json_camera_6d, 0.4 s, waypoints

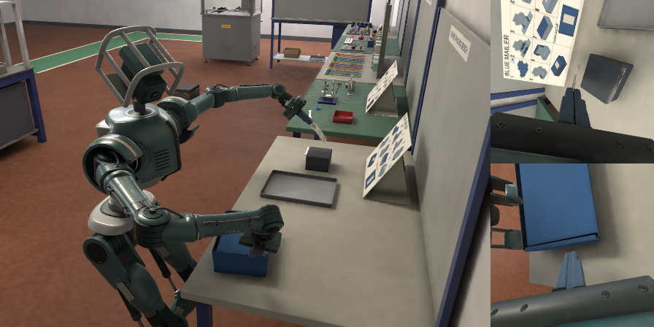R 22 267 1306, -21 58 78, 96 26 6, 0. L 301 -194 2045, 73 67 8, -62 62 48, 0. Base. Camera 903, 1 -91 -42
{"right": {"position": [0.022, 0.267, 1.306], "rotation": [0.172, -0.767, 0.618, 0.963, 0.263, 0.058], "gripper": 0.000}, "left": {"position": [0.301, -0.194, 2.045], "rotation": [-0.274, 0.396, -0.876, -0.621, 0.623, 0.475], "gripper": 0.000}, "base": [0.000, 0.000, 0.000]}

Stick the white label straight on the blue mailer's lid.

{"right": {"position": [0.022, 0.267, 1.306], "rotation": [0.172, -0.767, 0.618, 0.963, 0.262, 0.058], "gripper": 0.000}, "left": {"position": [0.296, -0.188, 2.032], "rotation": [-0.274, 0.396, -0.876, -0.621, 0.623, 0.476], "gripper": 0.000}, "base": [0.000, 0.000, 0.000]}
